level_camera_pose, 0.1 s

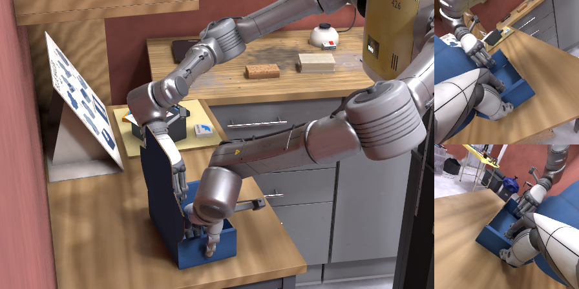R -107 866 1357, 2 100 -6, 41 -6 -91, 13, tips 17 39 133, 25 68 135, 6 68 134, -11 67 131. L -28 875 1162, -1 100 0, 35 0 -94, 3, tips 17 -42 133, 24 -62 135, 6 -62 134, -11 -62 131. Base. Camera 911, 0 47 88, 100 1 0
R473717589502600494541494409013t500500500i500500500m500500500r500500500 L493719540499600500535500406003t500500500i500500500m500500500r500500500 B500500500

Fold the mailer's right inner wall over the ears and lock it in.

R473720590498600504541504409000t503529486i498482494m500491497r500496499 L493720540500600500535500406000t496472487i498519492m500508497r500504499
